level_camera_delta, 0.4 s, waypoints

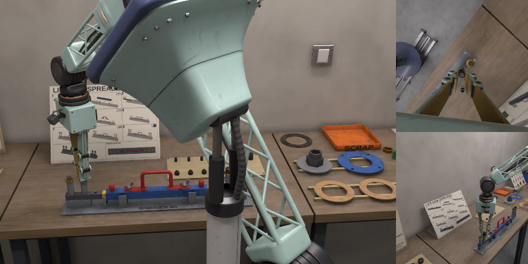R -368 740 1289, -1 100 0, -57 0 82, 20. Base. Camera 869, 0 42 91, 100 0 0

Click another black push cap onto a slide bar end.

R500500500500500500513 B500500500
